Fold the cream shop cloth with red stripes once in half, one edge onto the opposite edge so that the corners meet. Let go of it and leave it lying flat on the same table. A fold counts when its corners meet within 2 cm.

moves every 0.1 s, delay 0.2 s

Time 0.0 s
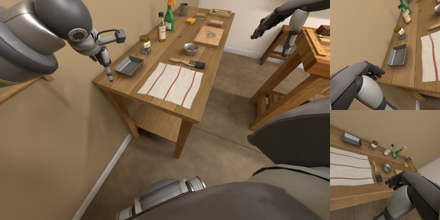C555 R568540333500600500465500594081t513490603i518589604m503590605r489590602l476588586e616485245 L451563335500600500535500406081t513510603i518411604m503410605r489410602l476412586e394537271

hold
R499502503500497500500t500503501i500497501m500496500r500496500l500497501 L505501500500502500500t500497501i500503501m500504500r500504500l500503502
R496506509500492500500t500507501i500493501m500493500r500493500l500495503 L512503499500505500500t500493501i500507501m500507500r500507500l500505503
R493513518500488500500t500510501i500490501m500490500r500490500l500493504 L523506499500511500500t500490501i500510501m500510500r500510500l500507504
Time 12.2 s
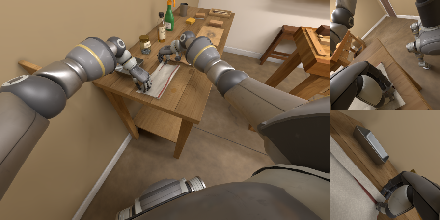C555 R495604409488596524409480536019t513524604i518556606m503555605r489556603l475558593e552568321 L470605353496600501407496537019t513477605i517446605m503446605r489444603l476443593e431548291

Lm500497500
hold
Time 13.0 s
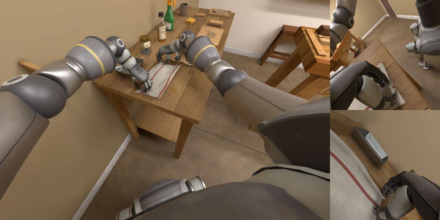C555 R494604409487596524409479536029t513519604i518560605m503559605r490560602l477562592e552567321 L470604354496600501407496537028t513481604i517440605m503440605r490439602l477439592e431548291

R489501505 L489500504
R489500506 L489500505
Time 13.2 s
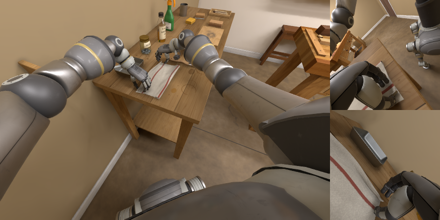C555 R493603410487596524409479536029t513519604i518560605m503559605r490560602l477562592e551566322 L468604354496600501407496537028t513481604i517440605m503440605r490439602l477439592e431548291

R489500505 L489500505
R490501505 L489501505
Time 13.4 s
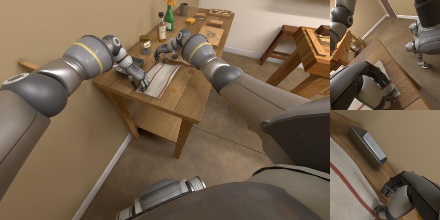C555 R490603411487596524409479536029t513519604i518560605m503559605r490560602l477562592e548565323 L466604355496600501407496537028t513481604i517440605m503440605r490439602l477439592e431547292

R491502504 L490502504
R494503503 L493503503
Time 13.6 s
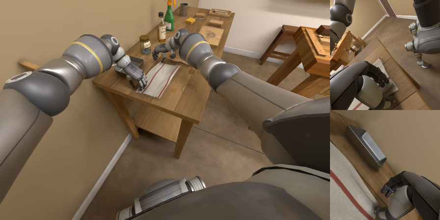C555 R488603412487596523409479536029t513519604i518560605m503559605r490560602l477562592e544563323 L463604356496600501407496537028t513481604i517440605m503440605r490439602l477439592e433547292

R496505502 L497504501
R499504501 L499504500
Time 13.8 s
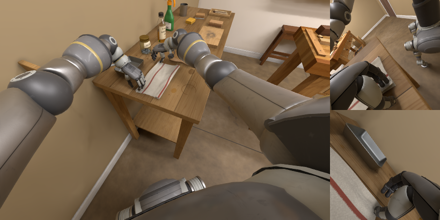C555 R486604413487596523409479536029t513519604i518560605m503559605r490560602l477562592e542562324 L461605357496600501407496537028t513481604i517440605m503440605r490439602l477439592e435547293

R500502500 L499503501
hold
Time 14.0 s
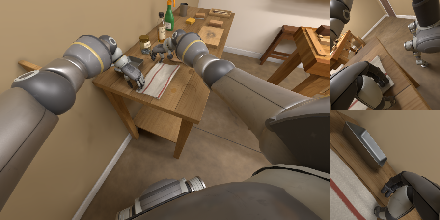C555 R486605413487596523409479536028t513519604i518560605m503559605r490560602l477562592e540561324 L461606357496600501407496537028t513481604i517440605m503440605r490439602l477439592e436547293

hold
R500495500 L500495500
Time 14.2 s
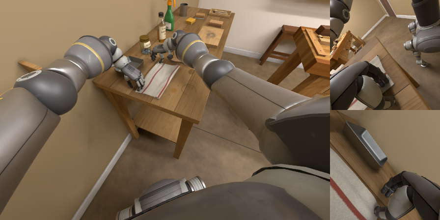C555 R486605413487596524409479536028t513519604i518560605m503559605r490560602l477562592e539561324 L461606358497600501407496537028t513481604i517440605m503440605r490439602l477439592e437547293

R500487500 L500488500
R498477501 L498477501
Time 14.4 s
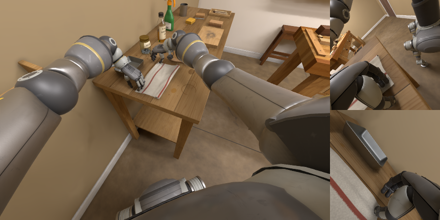C555 R486605413487596523409479536028t513519604i518560605m503559605r490560602l477562592e539561324 L461606357496600501407496538028t513481604i517441605m503440605r490439602l477439592e438547293

R496468502 L496468501
R497461498 L497461497
